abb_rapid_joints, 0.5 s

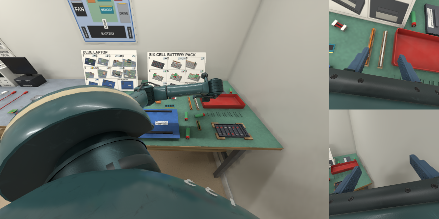R joints 30 126 -13 139 23 -12 -91, 431 -263 434, 93 35 -11, 37 -89 28, 110. L joints 57 45 -57 92 -156 95 84, 584 374 94, 43 53 -73, 77 -63 0, 66. Torso joints 355. Base. Head 53 42. Camera 80 67 489, 44 59 -67, 80 -60 0
T_ROB_R: MoveAbsJ [30.2,125.9,-12.5,139.0,23.4,-11.7,-91.5], vmax, fine, tool0;
T_ROB_R: g_MoveTo 110.0;
T_ROB_L: MoveAbsJ [56.8,44.9,-57.3,91.9,-156.3,95.4,84.0], vmax, fine, tool0;
T_ROB_L: g_MoveTo 65.8;
Set_torso [354.6];
Set_base [0.0,0.0,0.0];
Set_head [53.1,42.3];

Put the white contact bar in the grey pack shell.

T_ROB_R: MoveAbsJ [30.2,125.8,-12.5,139.0,23.4,-11.8,-91.5], vmax, fine, tool0;
T_ROB_L: MoveAbsJ [57.6,44.3,-58.2,89.5,-155.6,95.0,84.4], vmax, fine, tool0;
Set_head [52.9,42.3];
